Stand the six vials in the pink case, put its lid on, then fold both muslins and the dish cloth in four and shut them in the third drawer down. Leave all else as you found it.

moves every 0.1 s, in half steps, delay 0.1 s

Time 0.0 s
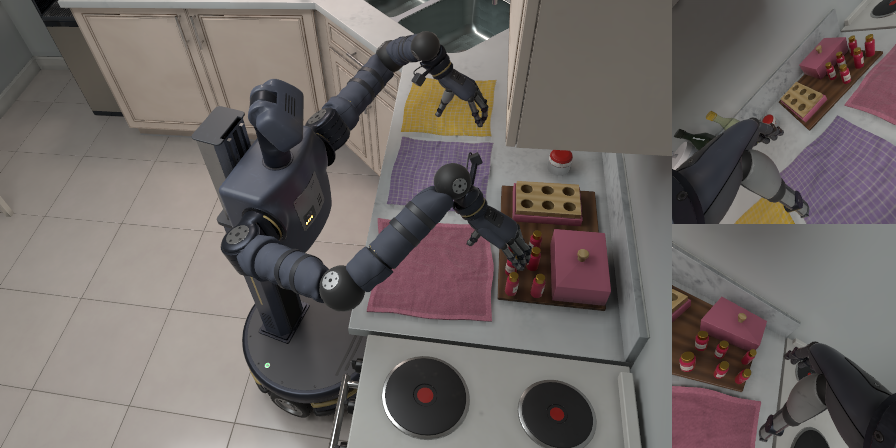C550 R564766447500600500590500456096t515488623i521606624m504606625r487607622l472604602e479753419 L560770562500600500410500544096t515512623i521394624m504394625r487393622l472396602e518767636

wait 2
Li501500500r500511501l500502501
Li502500500m501500500r500542494l502524507
Li502500500m502500500r502563467l506554496
Lr503550448l507560468
Ll505537455
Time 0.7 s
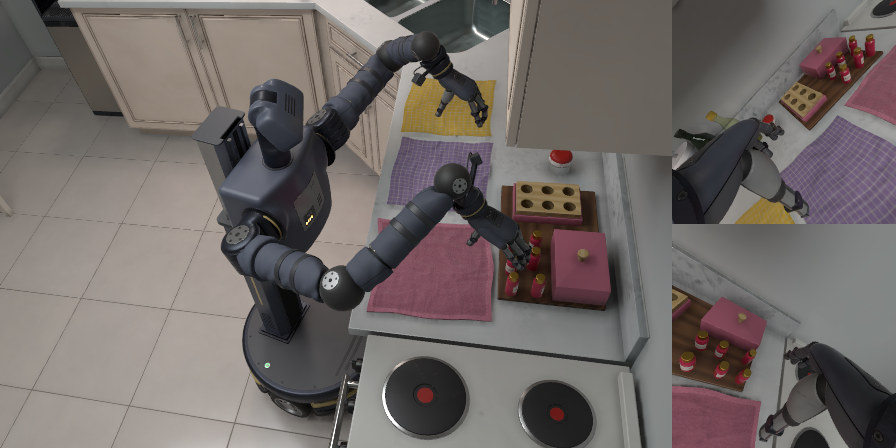C550 R564766447500600500590500456096t515488623i521606624m504606625r487607622l472604602e479753419 L560770562500600500410500544096t515512623i523395624m505394625r488439613l474424609e518767636

Ll501511465
Ll500500486
Lt500499500i501502501m500501500r500499495l500499494
R493502497500498500500 L503502492t500491501i500512501m500509500
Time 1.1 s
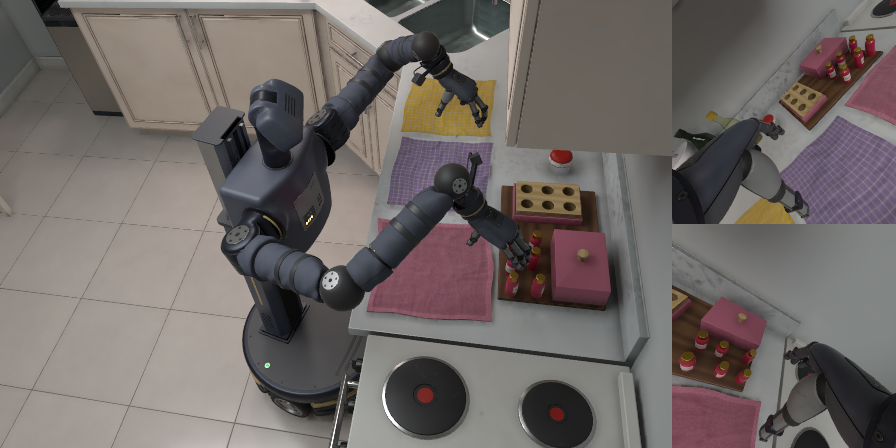C550 R564766447500600500590500456096t515488623i521606624m504606625r487607622l472604602e479753419 L560770562500600500410500543096t515512623i523394624m506394625r490461570l478462563e518767636

R483504494500494500500 L507504477500502500500t500489501i500514501m500512500
R470506488500490500500 L512506456t500486501i500511500m500512500
R459506484500488500500 L517510439500504500500t500488500i500510499m500512500
R453508483500486500500 L518512431500504500500t500487500i500511500m500512500
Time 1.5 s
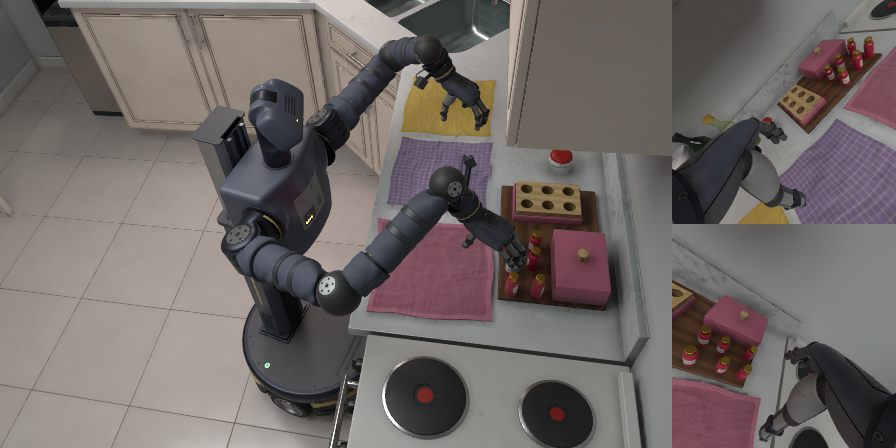C550 R560766446500600500592500460096t515488623i521606624m504606625r487607622l472604602e477754416 L561770557500600500410500544078t515500624i523409626m506405625r490460566l479461560e521766633

R453510483500484502500 L520512430500504500500t500487500i500512500m500512500
R453510483500484502500 L520514430500504500500t500489500i500505500m500512500
R453508485500484500500 L520514430500506498500t500497500i500505500m500505500
R451510485500484500500 L520512430t500498500i500504500m500504500
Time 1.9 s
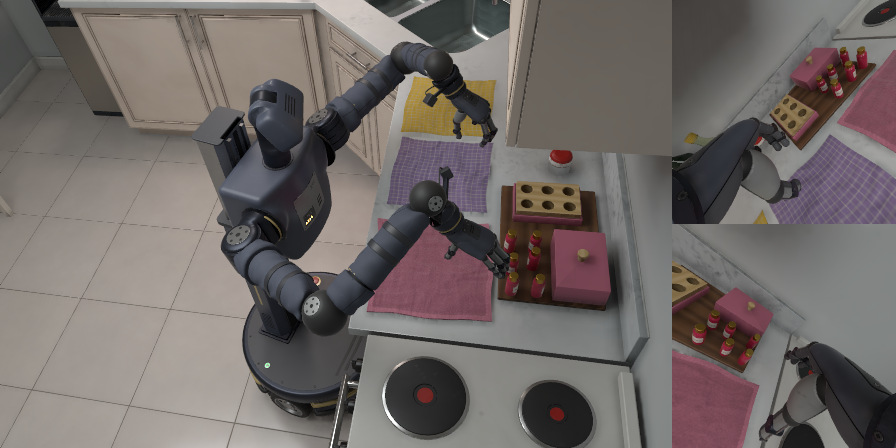C550 R550768442500600500596500471096t515488623i521606624m504606625r487607622l472604602e469758407 L566773542500600500412499547049t515485624i523421625m506421625r490460566l479461560e530762624

R451510483502486502500 L520512430500504500500t500497500i500503500m500503500e529480451
R453508483500486502500 L520512430500504500500t501481496i499509498m500510497r500500497l500500498e529484449
R453508483500484500500 L520510430498504498500t500495499i500503499m500503499r500500499l500500499e529492447
R453510485500484500500 L520514430498504500500t500503501i501498501m501497501r500500501l501500500e526492446
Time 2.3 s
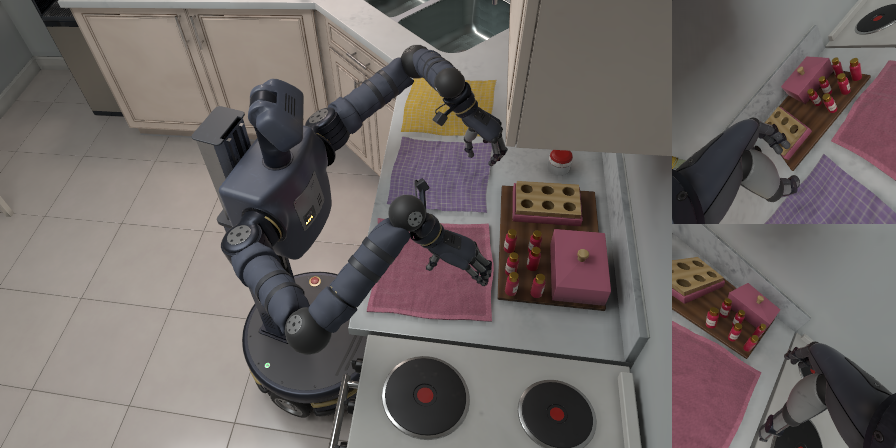C550 R540770438500600500598500481096t515488623i521606624m504606625r487607622l472604602e460761400 L570776527500600501413499550036t515478624i523427625m506427625r490460566l479461559e537759613

R453510483500484502500 L520512430500504500500t499509502i501495501
R453508483500484502500 L520512430500504498500m500497501r500500501l500500501
R451510485500484500500 L520512430500506498500
R451510485500484500500 L520512432
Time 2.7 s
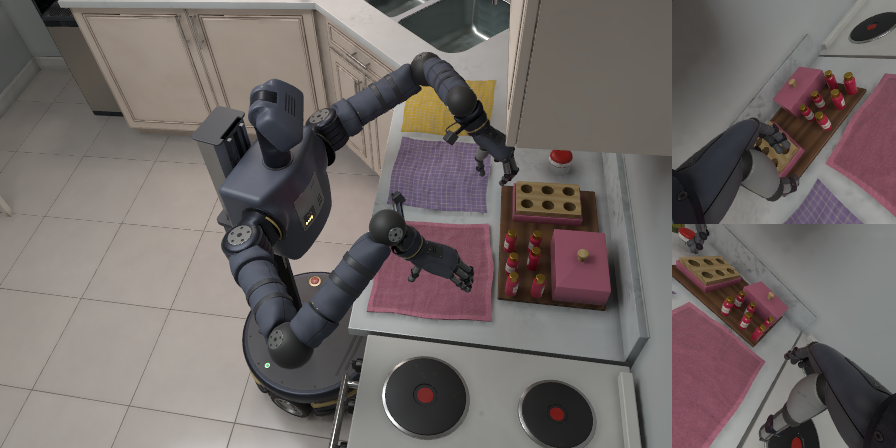C550 R530772434500600500600500494096t515488623i521606624m504606625r487607622l472604602e450765394 L575779512500600500415500553041t515481625i524425625m507425626r490460566l479461559e542757600

R453508483500486502500 L520512432498504500500
R453508483500486502500 L520514430498504500500
R453508485500484500500 L520512430500504498500
R456508486500484500500 L517512437500504498500
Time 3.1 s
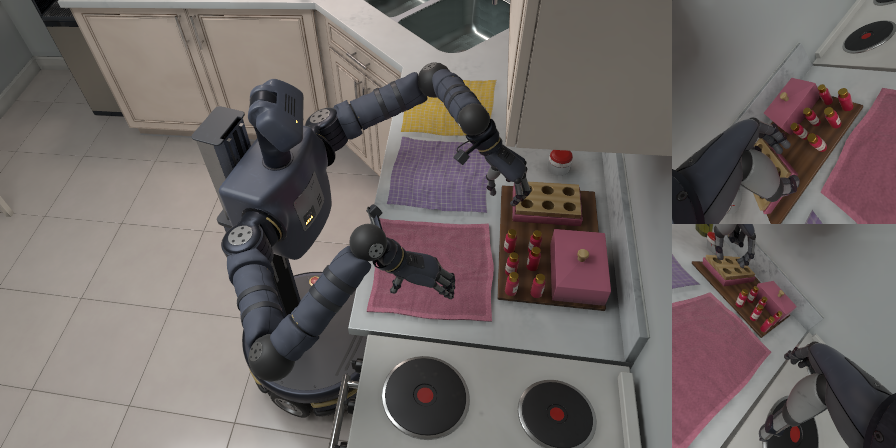C550 R519774431500600500600500505096t515488623i521606624m504606625r487607622l472604602e440769390 L580781497499600500417499556041t515481625i524425625m506425626r490460566l478461560e546757587

R461508485502488502500 L514510445500504500500
R472506490502492502500 L512508458
R481504495500494500500 L510504472498502498500e500494476
R488502498 L506502485
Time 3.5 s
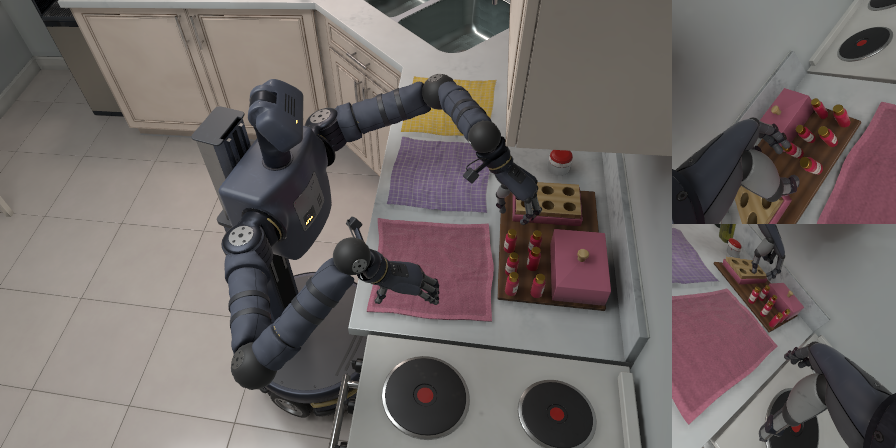C550 R511776428500600500599500514096t515488623i521606624m504606625r487607622l472604602e431772388 L583784484499600501419499558041t515481625i524425625m506425626r490460566l478461560e548758575

R494500499500498500500
L500500500500500500500
hold
hold
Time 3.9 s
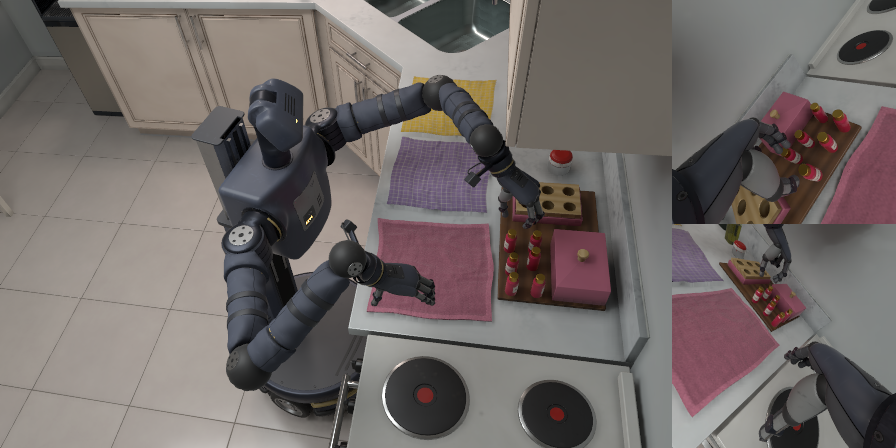C550 R509777427500600500599500516096t515488623i521606624m504606625r487607622l472604602e429772388 L584784482500600500419500559041t515481625i524425625m506425626r490460566l478461560e548757574

L500506502
L498514502
L498524502
L498532502
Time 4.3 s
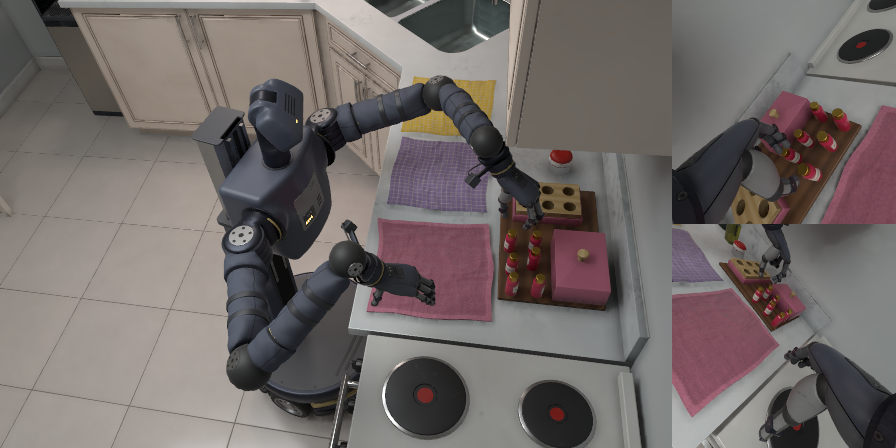C550 R510777427500600500599500516096t515488623i521606624m504606625r487607622l472604602e429772388 L584785482500600500419500559041t515481625i524425625m506425626r490460566l478461560e548758574

L498538502
L498540502
L498538502
L498532502
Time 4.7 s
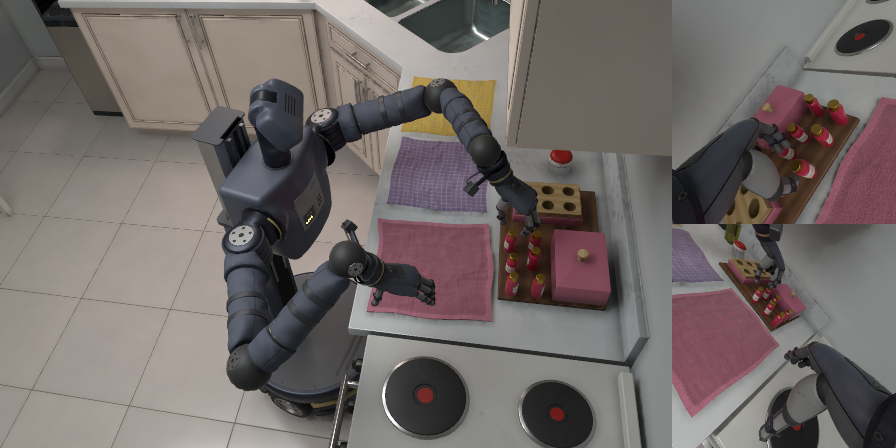C550 R510777427500600500599500516096t515488623i521606624m504606625r487607622l472604602e429772388 L583793483500600500419500559041t515481625i524425625m506425626r490460566l478461560e549761576

L498524502
L500516500
L500510500
hold
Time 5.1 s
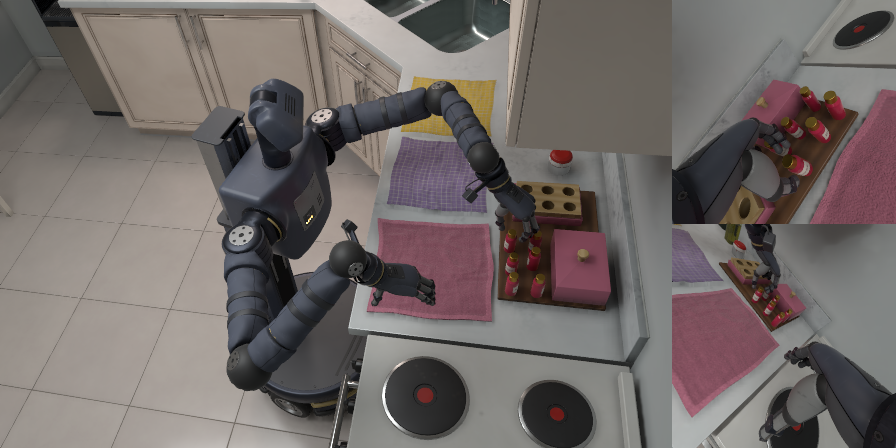C550 R510776427500600500599500516096t515488623i521606624m504606625r487607622l472604602e429772388 L583799483500600500419500559041t515481625i524425625m506425626r490460566l478461560e549764577

hold
Lt500498500m500501500
Lt500494500i500504500m500505500
Lt500494500
Lt500495500i500504500m500505500
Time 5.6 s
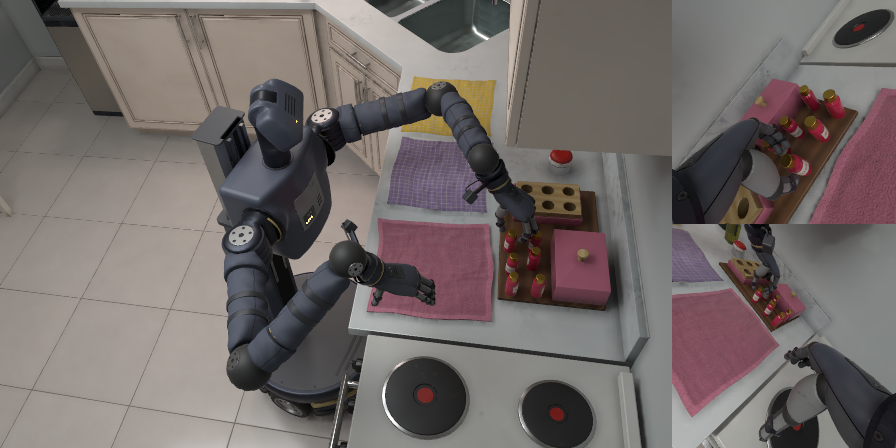C550 R510777427500600500599500516096t515488623i521606624m504606625r487607622l472604602e429772388 L583799483500600500419500559035t515478625i524427625m506428626r490460566l478461560e549765577

Lt500495500i500504500m500505500
Lt500496500i500504500m500505500
Lt500495500i500504500m500506500
Lt500495500i500504500m500506500
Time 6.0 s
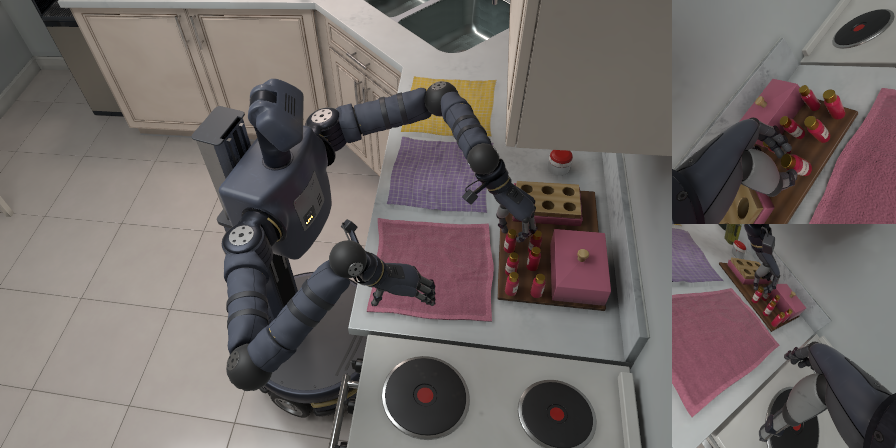C550 R510777427500600500599500516096t515488623i521606624m504606625r487607622l472604602e429772388 L583799483500600500419500559024t515472625i524432625m506434626r490460566l478461560e549765577

Lt500496500i500504500m500506500
Lt500495500i500504500m500506500
Lt500500499i500504500m500501499
Lt500500499i500505500m500500499
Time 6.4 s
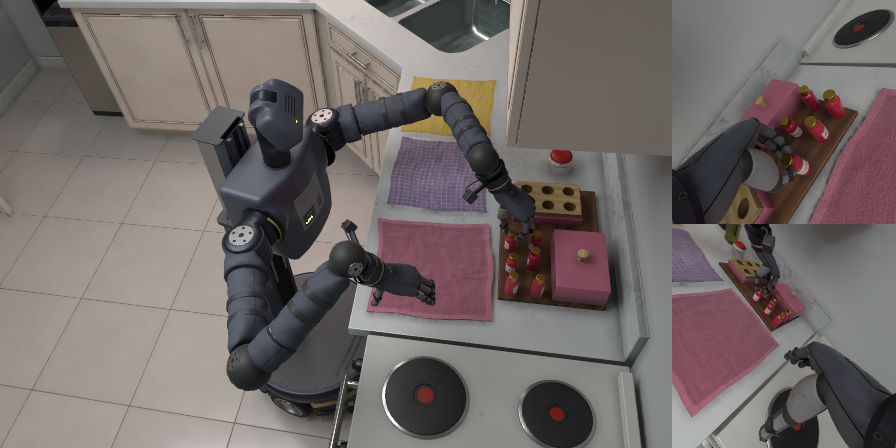C550 R510777427500600500599500516096t515488623i521606624m504606625r487607622l472604602e429772388 L583799483500600500419500559015t515468625i524436625m506440626r490460566l478461560e549765577

Lt500494499i499501500m500504499
Lt501486497i499503499m500507498r500500497l500500498
Lt501485496l501500497
Lt501485496i499505498m500508497r500500497
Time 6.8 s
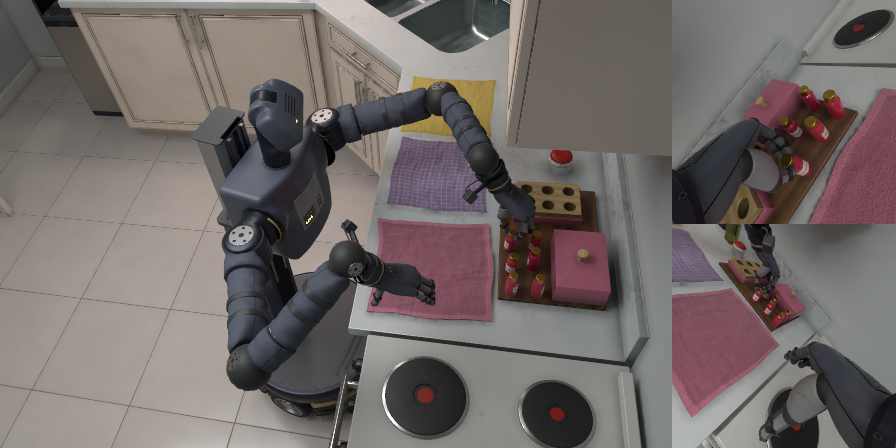C550 R510776427500600500599500516096t515488623i521606624m504606625r487607622l472604602e429772388 L583799483500600500419500559014t515467625i524437626m506440626r490460565l478461559e549764577

Lt501485495i499506498m500509496r500500497l501499497
Lr500500497
Lr500500497l500500498
Lr500500497l500500498
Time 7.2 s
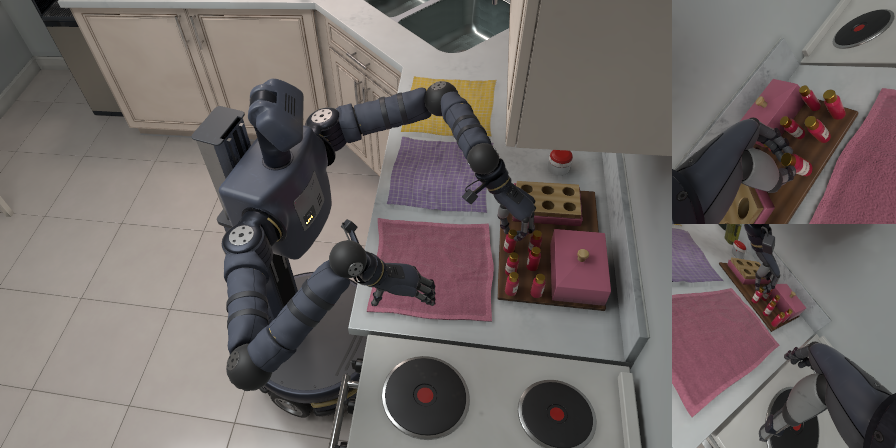C550 R510777427500600500599500516096t515488623i521606624m504606625r487607622l472604602e429772388 L583799483500600500419500559013t515467624i524437625m507440626r490460561l479460555e549764577

hold
Li499507498r500499497l500499498
L500492500
L500478500t501484495m499510496l500499498
L500458500r499499499
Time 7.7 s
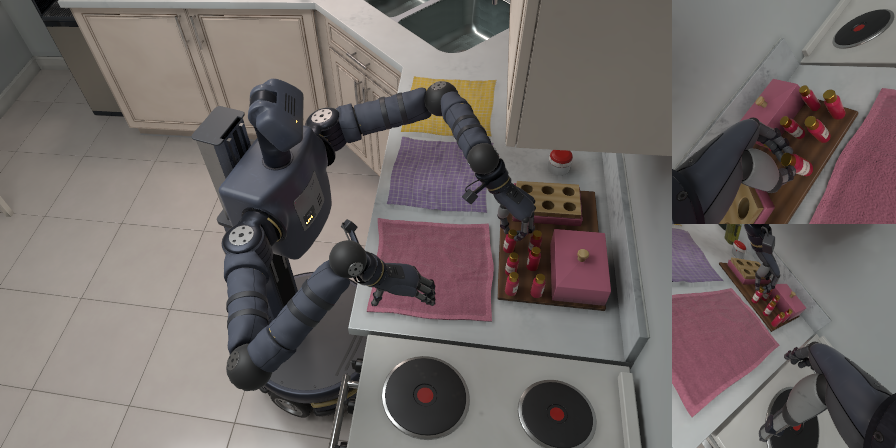C550 R510777427500600500599500516096t515488623i521606624m504606625r487607622l472604602e429772388 L583799483500600500419500559013t515467624i524437625m507440626r491459557l479459552e549764577

L500440500502498502500l500499499e492466489
L507436505r499499499e492464489
L516448512e494476499
L530468524e497490508
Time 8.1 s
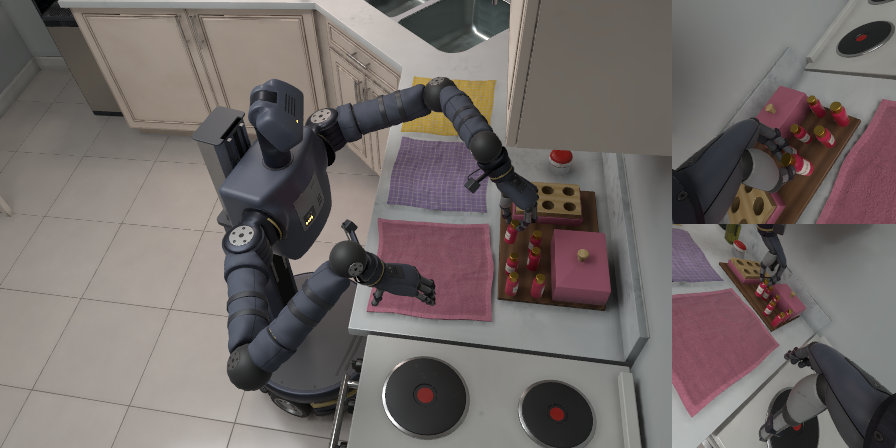C550 R510777427500600500599500516096t515488623i521606624m504606625r487607622l472604602e429772388 L584788484499600501418499558012t515466624i524437625m506441626r490458556l478458551e548759575

L544486536t502482494i499508497m500509495r500499500e499500518
L551496543i498509497m500510495
L553500545
L553500543
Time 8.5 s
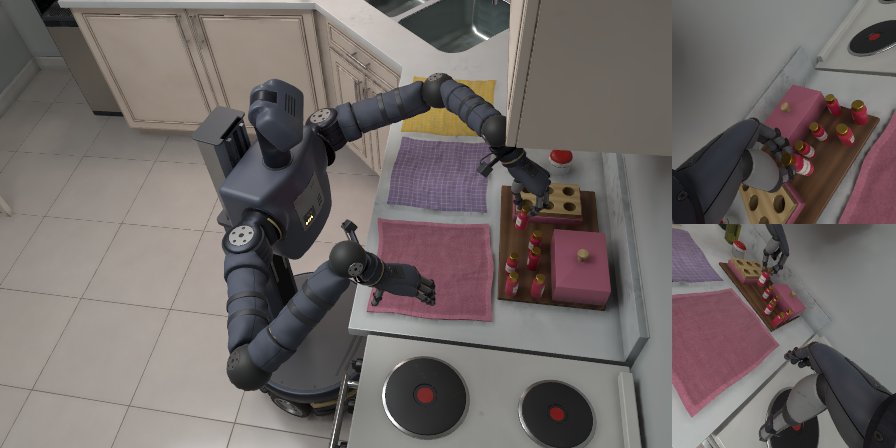C550 R510776427500600500599500516096t515488623i521606624m504606625r487607622l472604602e429772388 L592783490499600501418499558012t516467624i524438625m506442625r490458556l478458551e548758578

L553498543
L553498543
L553498543500500498500
L553498545
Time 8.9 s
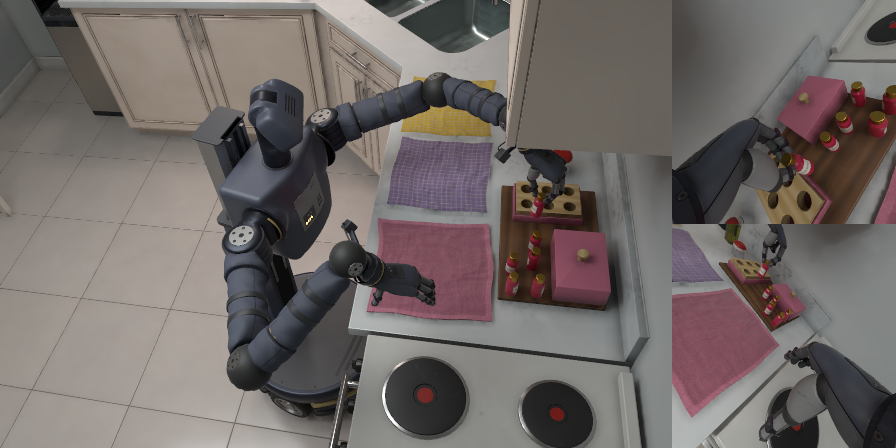C550 R510777427500600500599500516096t515488623i521606624m504606625r487607622l472604602e429772388 L604783500499600501419499558012t516467624i524437625m506442625r490457556l478458551e548760581

L553498545
L553498543e498498502
L553498543e499494496
L553498543t500480493i499509497
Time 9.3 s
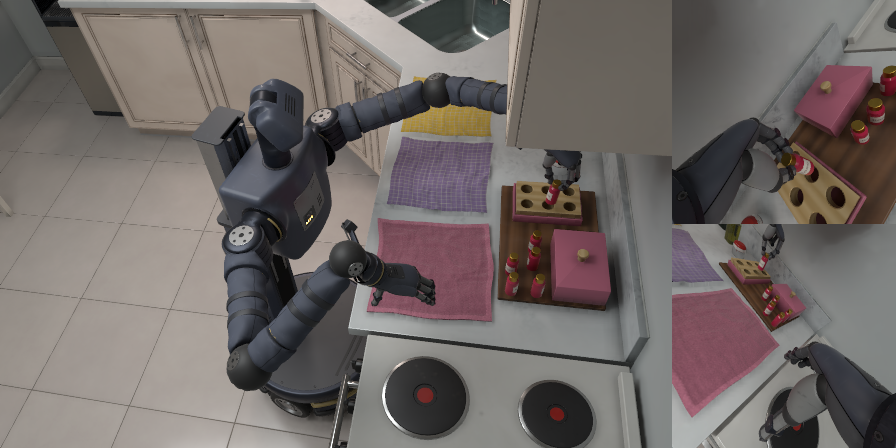C550 R510777427500600500599500516096t515488623i521606624m504606625r487607622l472604602e429772388 L615783509500600501419499558012t516467624i524437625m506442625r490457556l478458551e548761582

L550500541m499510495
L544506536
L532512528
L518516515
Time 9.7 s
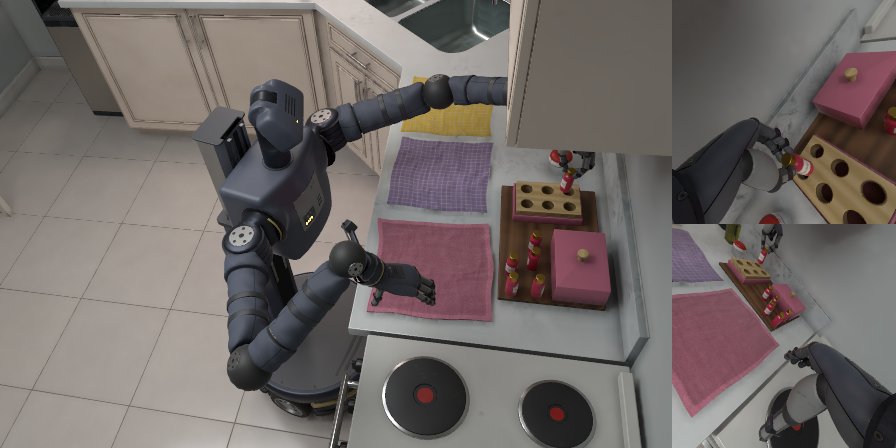C550 R510776427500600500599500516096t515488623i521606624m504606625r487607622l472604602e429772388 L626784518500600501419499558012t515466624i524438625m506442625r490457556l478458551e548761580

L507516505
L500514502
hold
hold
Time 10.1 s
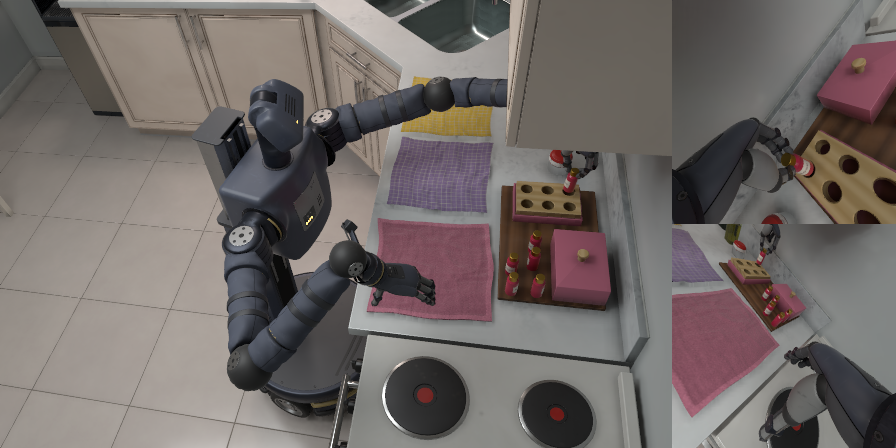C550 R510777427500600500599500516096t515488623i521606624m504606625r487607622l472604602e429772388 L629787520500600501419500558012t515466624i524438625m506442625r490457556l478458551e549763580

hold
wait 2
L502502500
L504506501
L504508501
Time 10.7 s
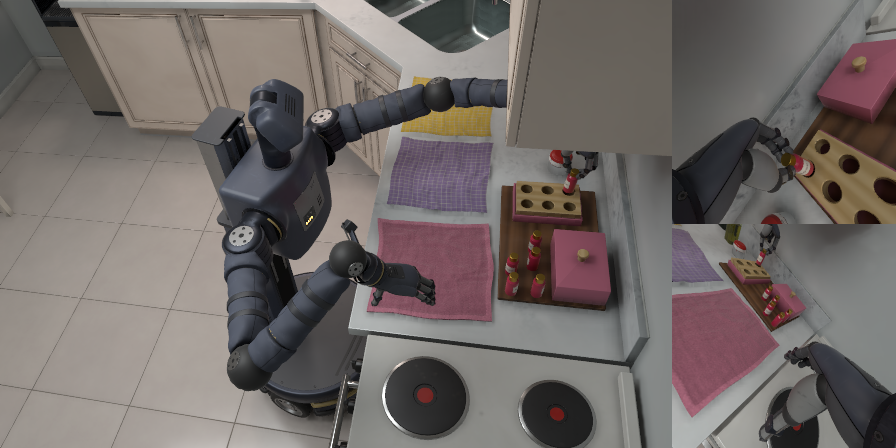C550 R510777427500600500599500516096t515488623i521606624m504606625r487607622l472604602e429772388 L629788520500600501418500558012t515466624i524438625m506442625r490457556l478458551e549763580

L502510502
L500510500
L500510500
L500510500
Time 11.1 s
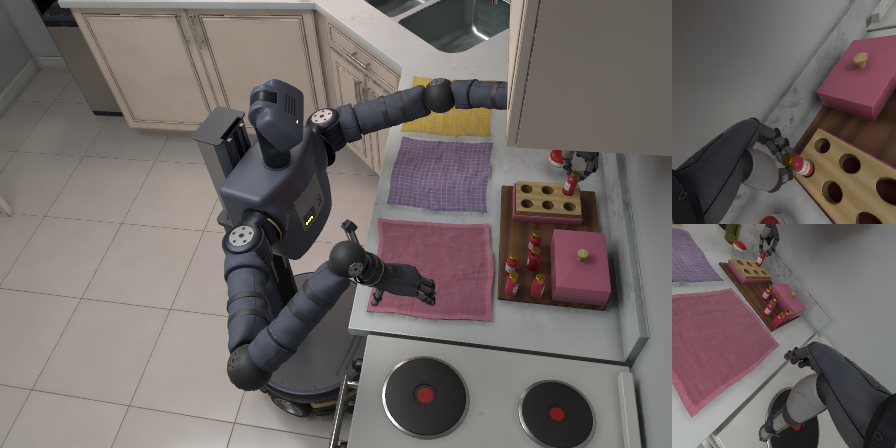C550 R510777427500600500599500516096t515488623i521606624m504606625r487607622l472604602e429772388 L629790520500600501419500558012t515466624i524438625m506442625r490457556l478458551e549764580

L500512500
L498512500
L498510502
L500510502
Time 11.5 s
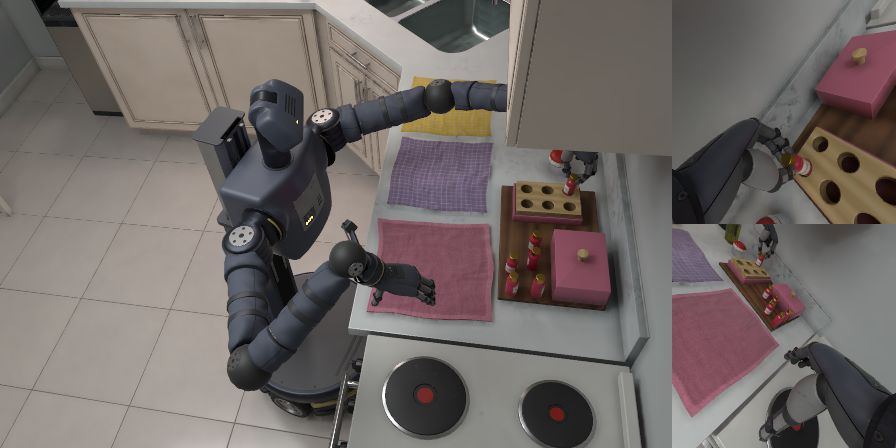C550 R510777427500600500599500516096t515488623i521606624m504606625r487607622l472604602e429772388 L629792520500600501419500558012t515466624i524438625m506442625r490457556l478458551e549766581

L500510500
L500510498
L500512500
L500512500t502481493
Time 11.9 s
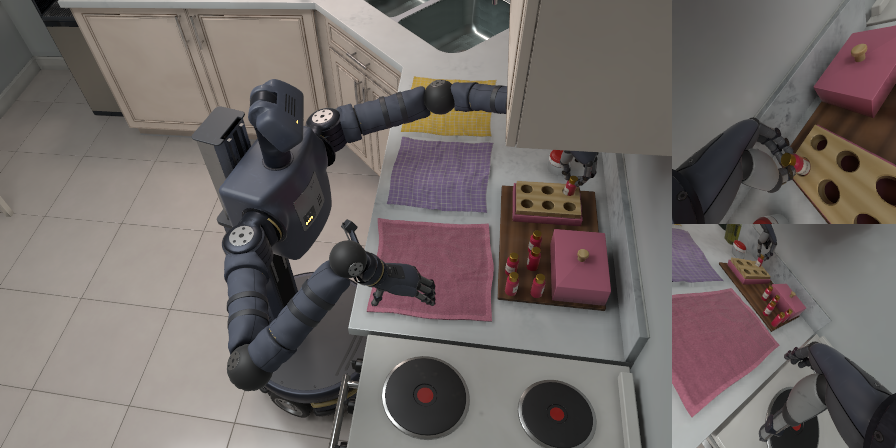C550 R510777427500600500599500516096t515488623i521606624m504606625r487607622l472604602e429772388 L629795520500600501418500558012t515466624i524438625m506442625r490457556l478458551e549767582

L498510500
L498506500
L500506500
L500506500
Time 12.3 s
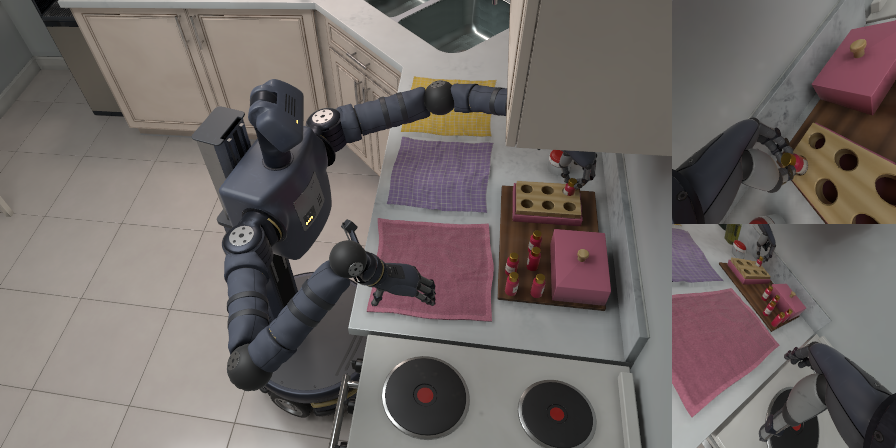C550 R510777427500600500599500516096t515488623i521606624m504606625r487607622l472604602e429772388 L629797521500600501418500558011t515466624i524437625m506442625r490457556l478458551e549768582

L500506500
L500506500
L500508500
L500510500
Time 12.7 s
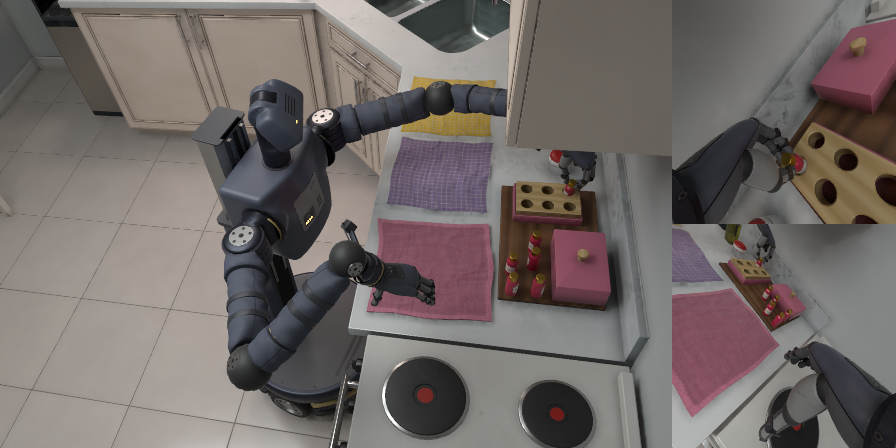C550 R509776427500600500599500516096t515488623i521606624m504606625r487607622l472604602e429772388 L629798520500600500419500558011t516466624i524438625m506442625r490457556l478458551e549769582

L500510502500500502500
L502502500500500500500
L502502500
hold
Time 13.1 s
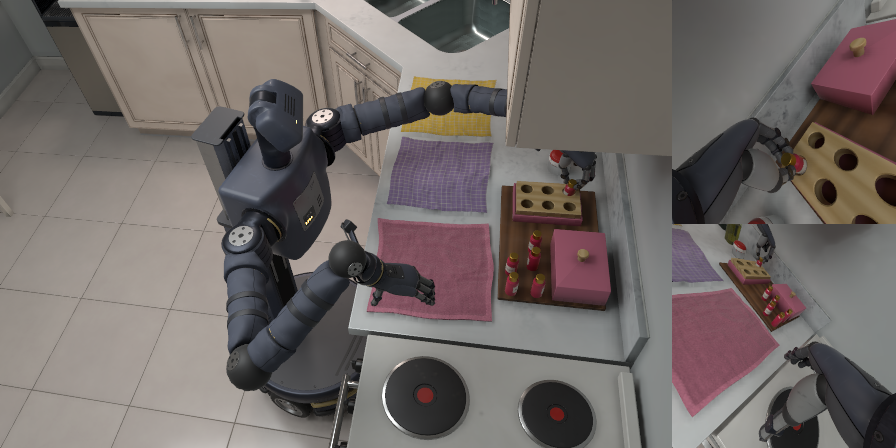C550 R510777427500600500599500516096t515488623i521606624m504606625r487607622l472604602e429772388 L629798520501600500419500558011t516466624i524438625m506442625r490457556l478458551e549769583

L500502500500500502500
L500502500
hold
Lt501482494
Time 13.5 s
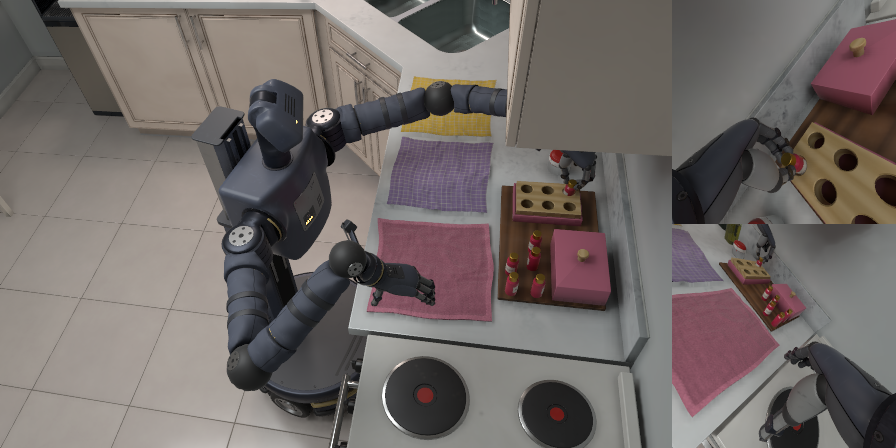C550 R510777427500600500599500516096t515488623i521606624m504606625r487607622l472604602e429772388 L629798520500600500419500558011t516466624i524438625m506442625r490457556l478458551e549769582

L500502502t500491498i499504499m500504498
Lt500501500i500499500m500499500
Lt500501500i500498500m500498500
Lt500502500i500497500m500497500
Lt500503500i500496500m500496500
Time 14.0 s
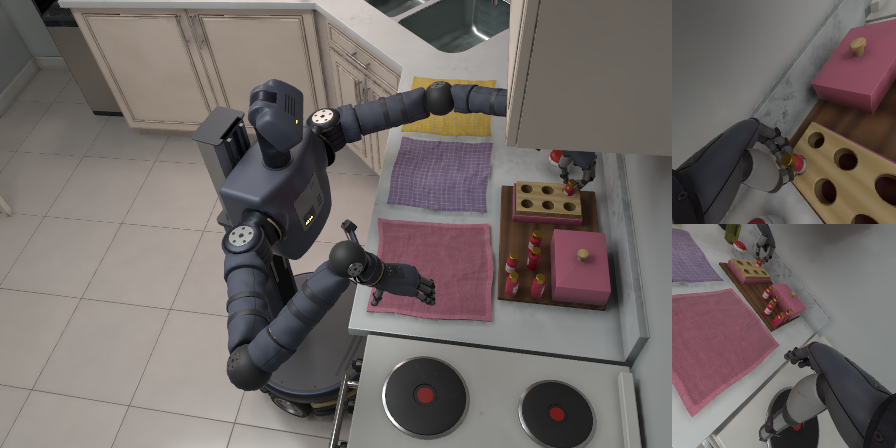C550 R510776427500600500599500516096t515488623i521606624m504606625r487607622l472604602e429772388 L629798521500600500419500558015t516468625i524436625m506441625r490457556l478458551e549769582

Lt500509499i500492500m500490500r500501502l500501502
Lm500490500r500503503l501502503
Lt500506500i499497500r500502506l501502505
Lr500501504l500501503
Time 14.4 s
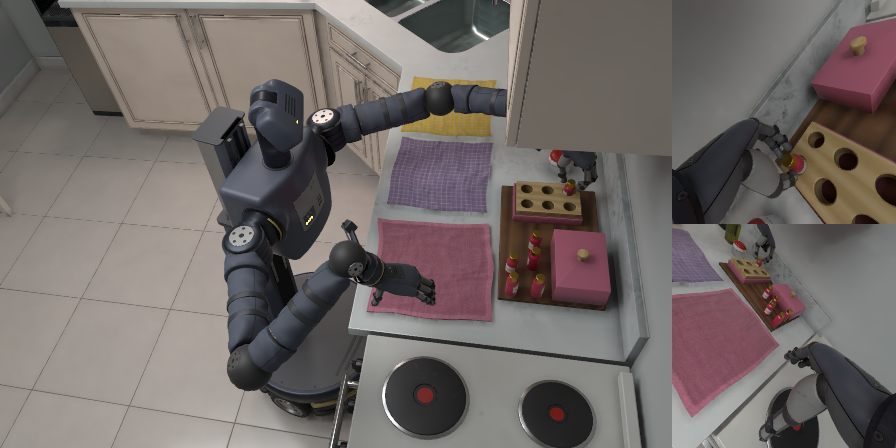C550 R510777427500600500599500516096t515488623i521606624m504606625r487607622l472604602e429772388 L629798521500600500419500558030t515475624i524429625m506432625r490459558l478459553e549769582

hold
Lr500500502l500500502
Lr500500502
Lr500500502
Lr500500502l501500502
Lr500500502
L500492500r500500502
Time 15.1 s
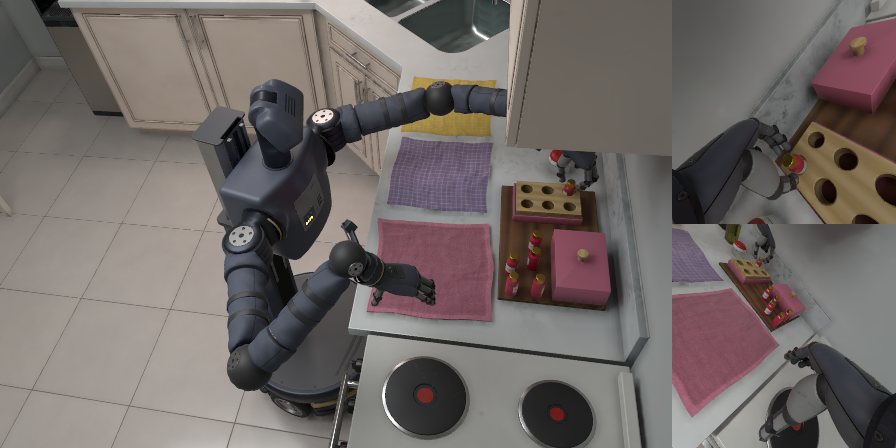C550 R510777427500600500599500516096t515488623i521606624m504606625r487607622l472604602e429772388 L629798521500600500419500558034t515478624i523428625m506429625r490460564l478461558e549769583

L500478500l500500501
L497464496
L493456493500502500500
L485462482
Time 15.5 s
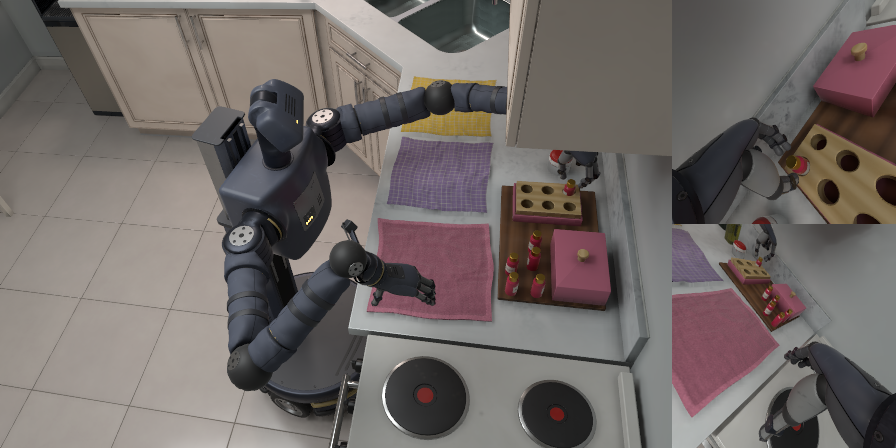C550 R510777427500600500599500516096t515488623i521606624m504606625r487607622l472604602e429772388 L629794520500600500419500558034t515478624i523428625m506429625r490460566l478461560e549767581

L475478469
L468492458
L463500453
L461502451
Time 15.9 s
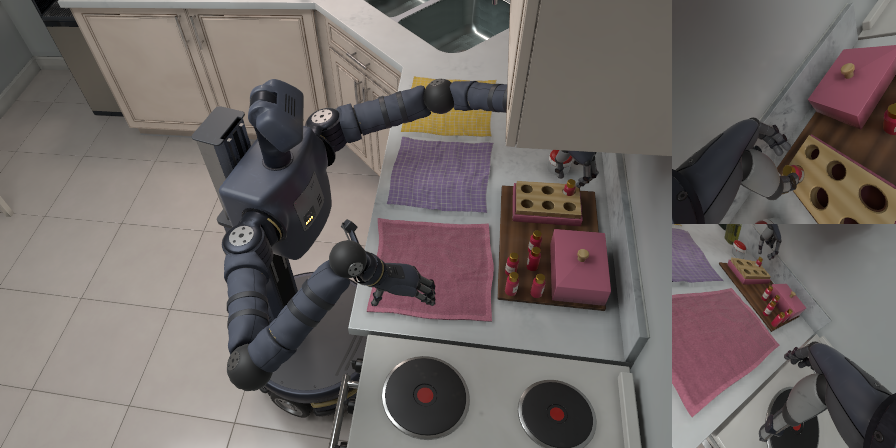C550 R510777427500600500599500516096t515488623i521606624m504606625r487607622l472604602e429772388 L624788514500600500419500559034t515478624i523428625m506429625r490460566l478461560e549765580

L461502451e499494494
L463500453e499492490
L463500453e500494486
L462500451e498496486
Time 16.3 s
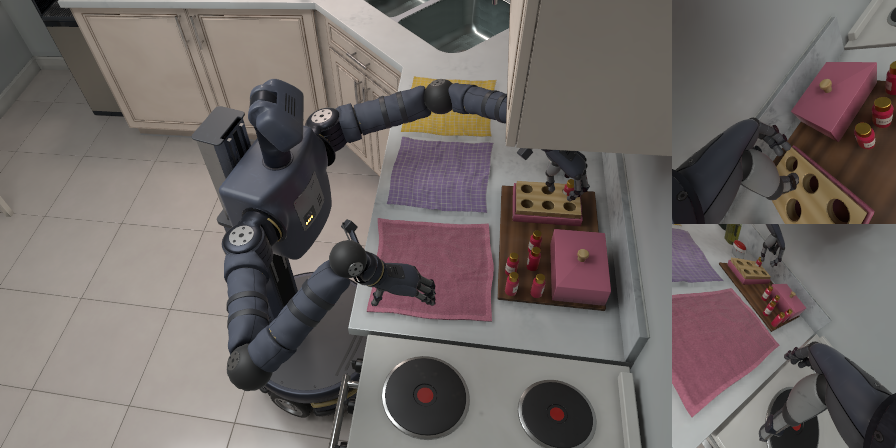C550 R510777427500600500599500516096t515488623i521606624m504606625r487607622l472604602e429772388 L616789504500600500419500559034t515478624i523428625m506429625r490460566l478461560e549764578

L462498451
L461500451
L461500453
L463500453
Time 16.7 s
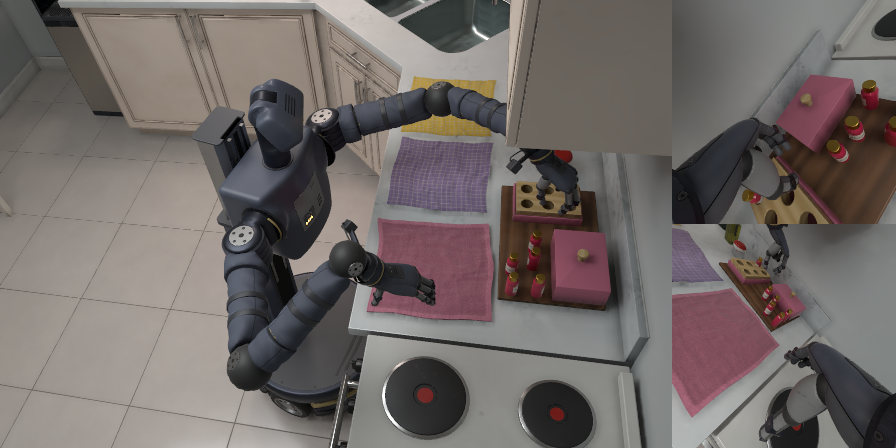C550 R510777427500600500599500516096t515488623i521606624m504606625r487607622l472604602e429772388 L608789493500600501419500559034t515478624i523428625m506429625r490460566l478461560e549763574

L463500453
L466508459
L475522469
L485534482
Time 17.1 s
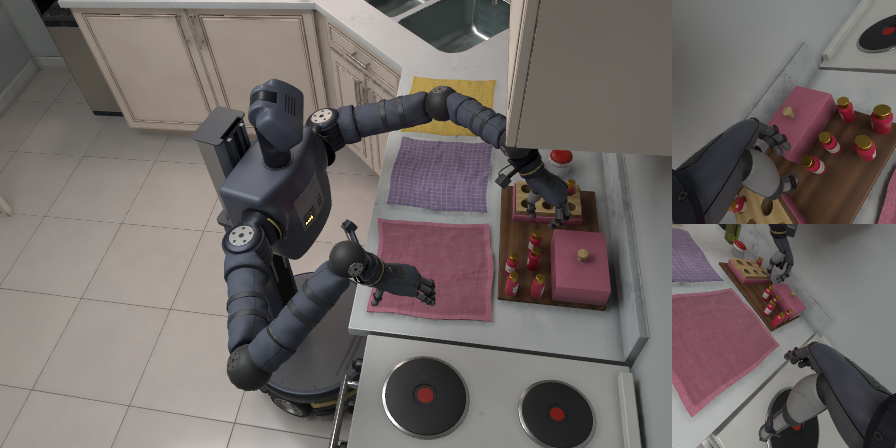C550 R510777427500600500599500516096t515488623i521606624m504606625r487607622l472604602e429772388 L600789483500600500419500559034t515478624i523428625m506429625r490460566l478461560e549762569

L495540493e502510502
L500536500
L500526502
L498516500
